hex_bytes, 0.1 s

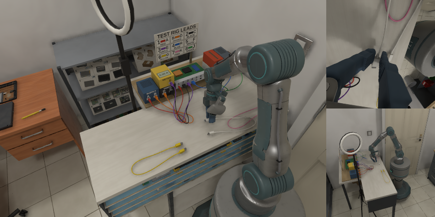R 203 821 673, 2 97 -25, 22 -25 -94, 14. Base. Camera 873, -4 73 68, 100 6 0

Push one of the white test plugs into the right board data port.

7DD7AF74E8047C18F8E99800800800
